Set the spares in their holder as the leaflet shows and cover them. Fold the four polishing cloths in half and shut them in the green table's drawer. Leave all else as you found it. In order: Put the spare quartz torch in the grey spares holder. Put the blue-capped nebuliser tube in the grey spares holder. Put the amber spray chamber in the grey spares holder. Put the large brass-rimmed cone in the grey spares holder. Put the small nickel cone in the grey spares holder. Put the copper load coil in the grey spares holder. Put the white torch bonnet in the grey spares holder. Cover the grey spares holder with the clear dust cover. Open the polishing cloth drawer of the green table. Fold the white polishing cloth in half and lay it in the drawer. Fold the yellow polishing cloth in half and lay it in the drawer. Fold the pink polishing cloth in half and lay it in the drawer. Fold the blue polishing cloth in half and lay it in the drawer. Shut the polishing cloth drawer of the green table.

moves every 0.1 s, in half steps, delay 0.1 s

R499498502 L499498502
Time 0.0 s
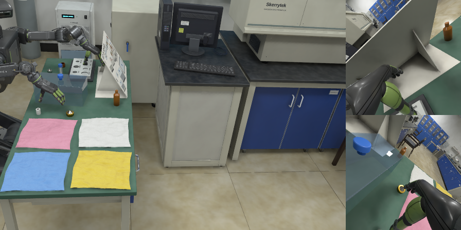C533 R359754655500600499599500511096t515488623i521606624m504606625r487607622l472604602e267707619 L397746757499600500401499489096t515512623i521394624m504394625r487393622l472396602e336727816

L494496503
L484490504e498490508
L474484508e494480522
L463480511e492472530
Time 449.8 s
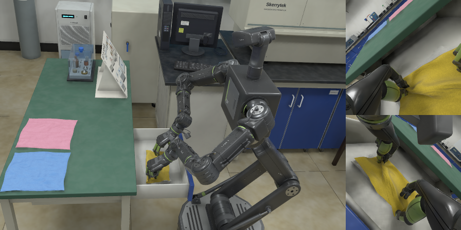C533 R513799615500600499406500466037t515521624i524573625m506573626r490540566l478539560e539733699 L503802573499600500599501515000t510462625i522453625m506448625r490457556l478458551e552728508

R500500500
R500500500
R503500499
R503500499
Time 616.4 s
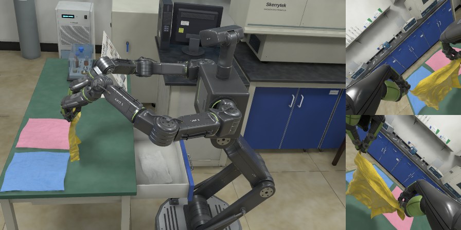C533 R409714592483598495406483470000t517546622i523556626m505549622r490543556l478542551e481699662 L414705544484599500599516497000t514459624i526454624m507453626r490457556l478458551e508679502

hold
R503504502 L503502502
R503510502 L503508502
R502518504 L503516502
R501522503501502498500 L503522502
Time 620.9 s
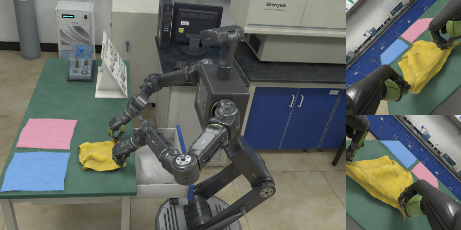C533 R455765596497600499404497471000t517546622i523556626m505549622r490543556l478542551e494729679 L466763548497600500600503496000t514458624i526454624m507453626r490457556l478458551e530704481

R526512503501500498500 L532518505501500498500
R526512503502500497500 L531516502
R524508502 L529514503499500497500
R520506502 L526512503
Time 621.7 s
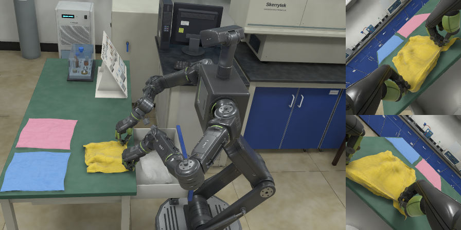C533 R463769597500600500404500471000t517546622i523556626m505549622r490543556l478542551e496732680 L477769549500600500600500496000t514459624i526454624m507453626r490457556l478458551e533708479

R502498501
hold
Rm500493497
Rt500511495i498490496m501498499r500499502l501499501 L502498501
Rt498496500i500500498m501508501r500499503l500499503
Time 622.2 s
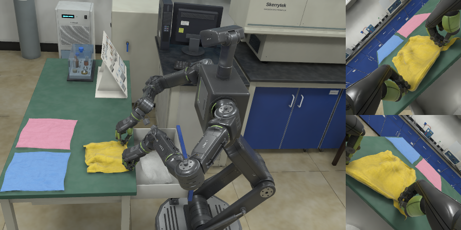C533 R463769597500600500404500471000t517546622i523556626m505548622r490543556l478542551e496732680 L477769549500600500600500496000t514459624i526454624m507453626r490457556l478458551e534708479

Rt498485503i500507500m501514503r500498508l500498504
Rt497482503i500507499m501515503r500499505
Rm501509502l500499502
Rt499495501i500503500m500503501r500500502l500500502
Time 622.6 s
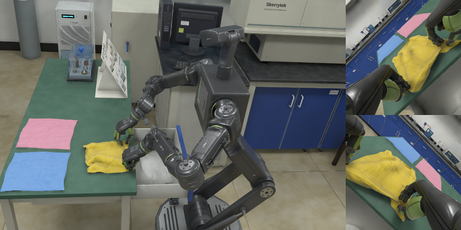C533 R463769597500600500404500471015t515532624i524562625m506563625r490541563l478540555e496732680 L477769549500600500600500496000t514458624i526454624m507453626r490457556l478458551e534708479

Rt500499500
Rr500500502l500500502
Rr500500502
Rl501500502
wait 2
R502494501l500499501
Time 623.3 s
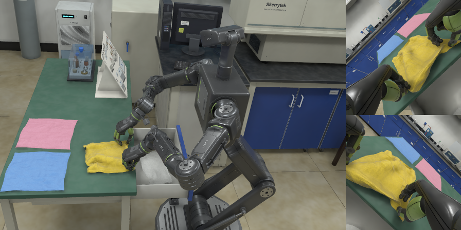C533 R463769597500600500404500471020t515529624i524564625m506564626r490541566l479540559e496732680 L477769549500600500600500496000t514458624i526454624m507453626r490457556l478458551e534708479

R502488501t500499500m500501500
R503480502
R502476504499500502500t500499500i500501500
R501472510
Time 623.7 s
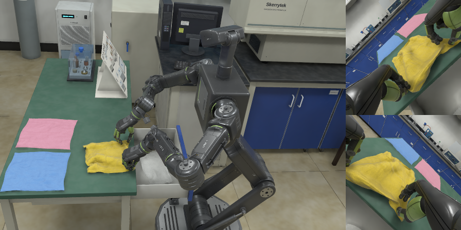C533 R463766597500600500404500471021t515529624i524564625m506565626r490541566l479539560e496732680 L477769549500600500600500496000t514458624i526454624m507453626r490457556l478458551e534708479

R502472513t500499500i500501500m500501500
R502474517e495482516
R503478523500502500500i500501500
R502482529
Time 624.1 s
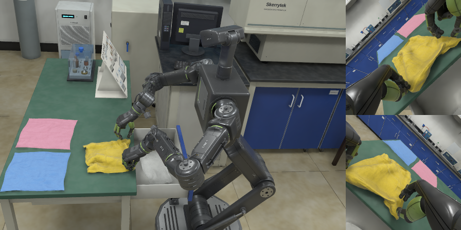C533 R463761600499600500404499471023t515528624i524565625m506566626r490541566l479539560e495729682 L477769549500600500600500496000t514458624i526454624m507453626r490457556l478458551e534708479

R502486529500502500500
R500490528500504500500
R502494524
R502494517
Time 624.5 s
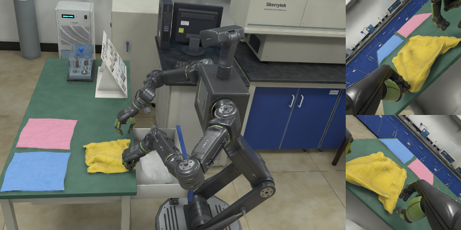C533 R463759605499600500404499473023t515528624i524566625m506566626r490541566l479539560e496727687 L477769549500600500600500496000t514458624i526454624m507453626r490457556l478458551e534708479

R502496513
R500498507500502500500
hold
hold
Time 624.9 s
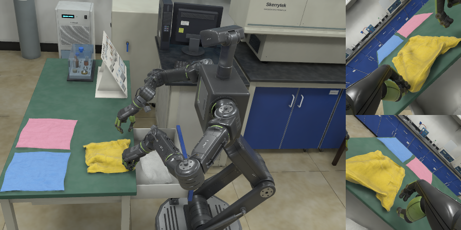C533 R463758608500600500403500474023t515528624i524566625m506566626r490541566l479539560e497726690 L477769549500600500600500496000t514458624i526454624m507453626r490457556l478458551e534708479

hold
R503502495
R505508491500504500500t500501500m500499500
R505514487500506500500t500505499i500498500m500497499r500500499l500500499
R505518484500506500500t500502500m500498500r500499500
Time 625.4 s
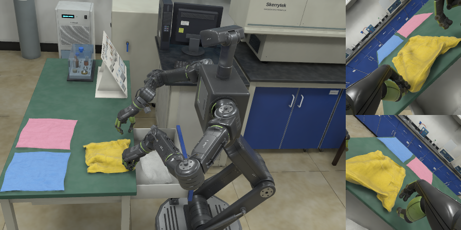C533 R463759607500600500403500475023t515528624i524566625m506566626r490541566l479539560e497727688 L477769549500600500600500496000t514458624i526454624m507453626r490457556l478458551e534708479

R506522485500506500500t501506499i500497499m500497499r500500499
R506526490501506498500t500498500i499500500m501500500r500500501
R503528495500506500500t500498500i500500501m500501500l500500501
R501526498t500497501i500500501
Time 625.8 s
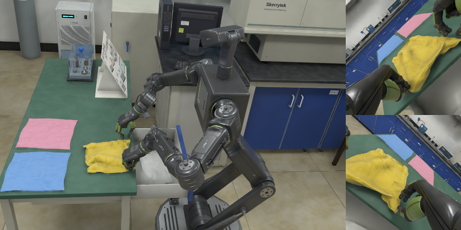C533 R464764604500600500402500480016t515532624i523563625m506563625r490540565l478539559e497731684 L477769549500600500600500496000t514458624i526454624m507453626r490457556l478458551e534708479

R503522499500502500500
R503514502500502500500
R502508501
R502502501
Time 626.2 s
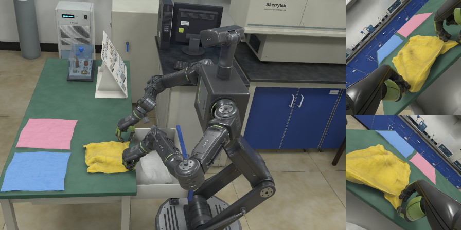C533 R464769604500600500402500482019t515529624i523564626m506564625r490540566l478539560e498733684 L477769549500600500600500496000t514458624i526454624m507453626r490457556l478458551e534708479

R502498501
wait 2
R502498501
R502500501
R502502501
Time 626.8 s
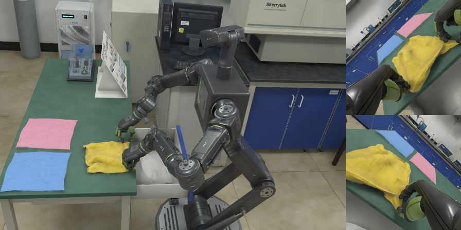C533 R464770604500600500402500482019t515529624i523564626m506564625r490540566l478539560e499733684 L477769549500600500600500496000t514458624i526454624m507453626r490457556l478458551e534708479

R502504501
R502504501
R502502501
R502502501
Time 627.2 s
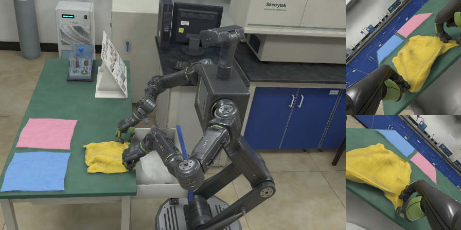C533 R464771603500600500402500482019t515529624i523563626m506564625r490540566l478539560e499734684 L477769549500600500600500496000t514458624i526454624m507453626r490457556l478458551e534708479

Ri500501500
hold
R502504501
Ri501501500
Rt500501500i501502500
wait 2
R501502503t500506500i500497501m500496501
hold
Rt500507500i500495500m500495500
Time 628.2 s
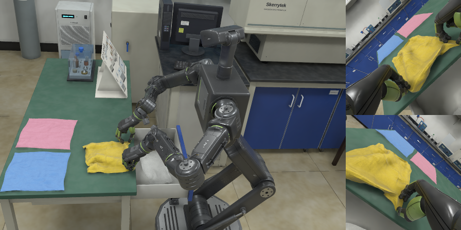C533 R464771603500600500402500482019t515529625i524563625m506564625r490540566l478539560e499734684 L477769549500600500600500496000t514458624i526454624m507453626r490457556l478458551e534708479

Rt500506499i500493499m500493499
Rt500505499
Rt500506500i500494500m500494500
Ri500495500m500495500
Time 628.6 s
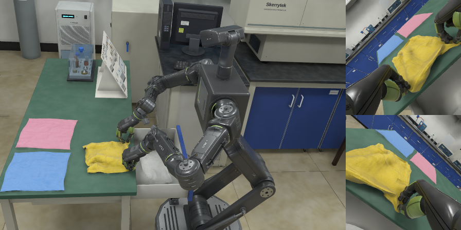C533 R464771603500600500402500482005t515536625i524556625m506557625r490540566l478539560e499734684 L477769549500600500600500496000t514458624i526454624m507453626r490457556l478458551e534708479

Rt500506500i500494500m500495500
Rt500508499i499494499m500494500
R499502502t500504499i499494499m500495500
Rt500509497m500498499r500500499l501500499
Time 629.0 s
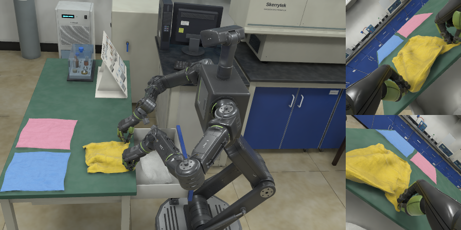C533 R464771603500600500402500482000t515539626i524550626m506551626r490540566l478539560e499734684 L477769549500600500600500496000t514458624i526454624m507453626r490457556l478458551e534708479

Rt502520493i497492497m499493496r500500497l501501498
R501502503t503531487i496489495m499489493l501500497
Rt504532485i496488494m498488492r500500497l501500497
Rr500500497
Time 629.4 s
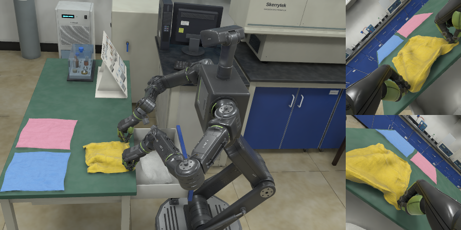C533 R464771603500600500402500482000t514543625i523547625m505548625r491540564l479539558e499734684 L477769549500600500600500496000t514458624i526454624m507453626r490457556l478458551e534708479

R499500502m501489493l500500497
R497502501r499500497
R496502500l500500498
R496502500r500500497l500501498
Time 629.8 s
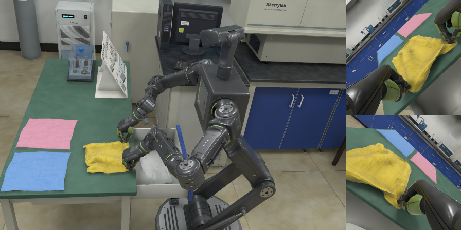C533 R464771604500600500402500482000t515545624i523548625m506548624r491540561l479539555e499734684 L477769549500600500600500496000t514458624i526454624m507453626r490457556l478458551e534708479

R495502501r500501497
R495502501l500501498
R495502501
Rr500501499l500501499
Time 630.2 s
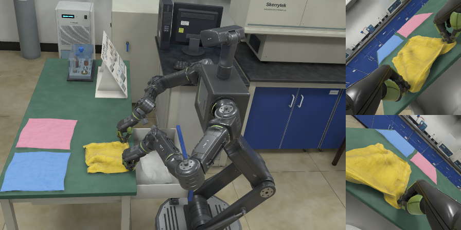C533 R463771603500600500402500482000t514545624i523548625m505548624r490541557l479540552e499734683 L477769549500600500600500496000t514458624i526454624m507453626r490457556l478458551e534708479

R497502501l500501499
R497502501r500501499
Rr500501499
Rr499501499
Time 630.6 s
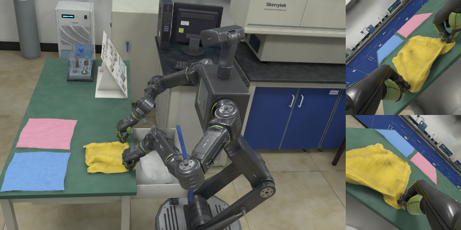C533 R462771603500600500402500482000t514545624i523548625m505548624r490542557l478541551e499734683 L477769549500600500600500496000t514458624i526454624m507453626r490457556l478458551e534708479

hold
hold
Rr500501500
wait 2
R499496502 L500494500
R499492502 L497490501500498500500
R501484503 L496486500
R503478502t504526487 L496482500500498500500
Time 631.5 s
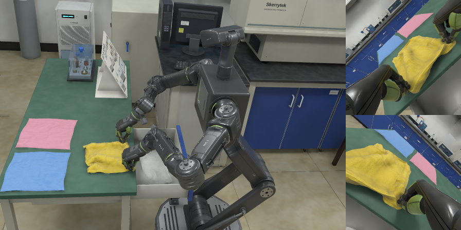C533 R462771603500600500402500482000t514546624i523548625m505548624r490543556l478541551e498734683 L476768549500600500600500497000t514458624i526454624m507453626r490457556l478458551e533707479

R502474501 L493478500500498500500
R500472500 L492476502500498500500
R499472502 L488474500500498500500e492486502
R499472502t502509496i499497498m501497498r500499501l501500501 L488474500500498500500e493484500
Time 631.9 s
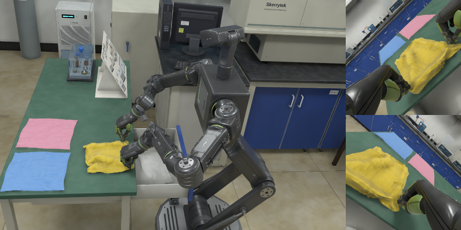C533 R462766603500600500402500482000t514546624i523548625m505548624r490543556l478541551e497732683 L474764549500600500600500498000t514458624i526454624m507453626r490457556l478458551e532706479

R498474503t502507497m501498499 L490476501500498500500e491486504
R495474504500498500500t501505497i500498499m500499499r500501498l500501499 L489476503e491490504
R495476504500496500500t501504498i500498500m499499500r500501498 L489478503500498500500e491490504
R495480504t501502499i501499500m499500500r500500501l500500501 L489478503
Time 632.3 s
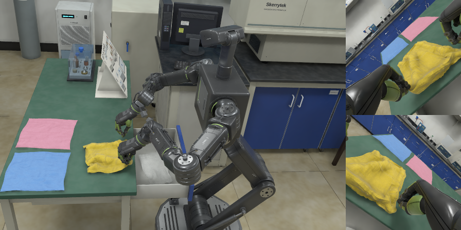C533 R461760604500600500402500481000t515544624i524550625m506550625r490543556l478542551e496729683 L472759549500600500600500500000t514458624i526454624m507453626r490457556l478458551e531703480

R496484502500498500500t501502499r500499503l501499503 L492484502
R496488502t501501499i500500499r500499504l501498503 L495488501
Rt501501499m500501500r500499504l501498503
Rt501502499m500501500r500499503l500499503
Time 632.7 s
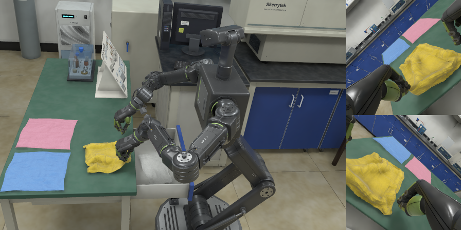C533 R460757604500600500402500480000t515543624i524548625m505550625r490542558l478541553e495728683 L469756549500600500600500500000t514458624i526454624m507453626r490457556l478458551e529701480

Rt501503498m501500500l500500502 L502498501
Rm500499500
Rt501503499i502505501l501500500
R503500499t501501500i502504501m499502501r500499501l501500501
R505502496t500495500i501508501m500507501r500499503l500500502
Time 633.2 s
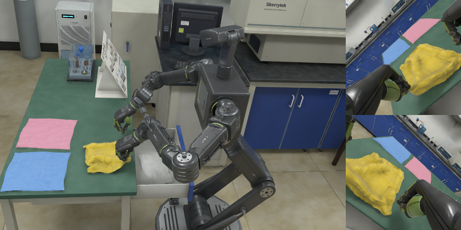C533 R460757604500600500402500480000t514542623i524548625m505550625r490541561l478540556e495728683 L469756549500600500600500500000t514458624i526454624m507453626r490457556l478458551e529701480

R507504492t500492500i501508500m500509501r500498503
R510506492499502502500t501492501i501510501m501507501r500500502l500500502
R511510490499504502500t501492501i501512501m501506500r500500502
R509512489502504501500t500493501i500509500m501506500
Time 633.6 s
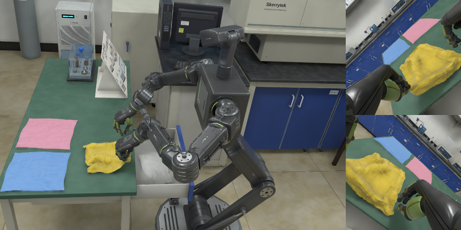C533 R461758603500600500402500480006t515535623i525555626m505558626r490540564l478540558e495729682 L469756549500600500600500500000t514458624i526454624m507453626r490457556l478458551e529701480

R509514489t500494500i499507499m500506499l500499501
R510516492500502500500t500496500i499504499m500505500
R506518497500504500500t500497500i499504500m500504500
R504520498i500502500
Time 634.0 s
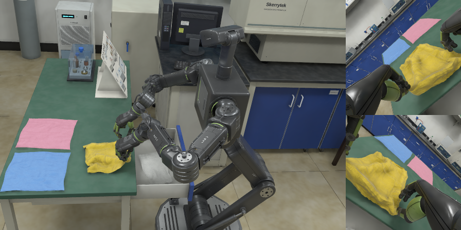C533 R462762600500600500402500483022t515528624i524566626m506565625r490540566l478539559e495731679 L469756549500600500600500500000t514458624i526454624m507453626r490457556l478458551e529701480

R503520499500502500500i499500500m501500500
R503520499
R503516499
R502514501499502502500
